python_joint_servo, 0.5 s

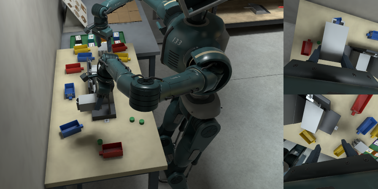R joints 105 71 -105 114 -85 90 2, 394 -333 1061, -3 -2 -100, 64 -77 0, 68. L joints 108 32 -109 114 80 -74 -96, 461 96 1066, 34 1 -94, 1 -100 -1, 55. Torso joints 479. Base. Camera 431 971 1875, -14 -73 -67, -98 18 0
right.servo_j([1.834, 1.246, -1.825, 1.997, -1.492, 1.564, 0.043])
right.gripper.move(0.068)
left.servo_j([1.878, 0.555, -1.894, 1.986, 1.398, -1.283, -1.668])
left.gripper.move(0.055)
torso.move(0.479)
base.move(0.000, 0.000, 0.000)

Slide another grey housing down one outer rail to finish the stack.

right.servo_j([1.738, 1.367, -1.889, 1.780, -1.683, 1.542, -0.717])
left.servo_j([1.924, 0.177, -1.767, 1.866, 1.516, -1.390, -1.445])
left.gripper.move(0.046)
torso.move(0.480)
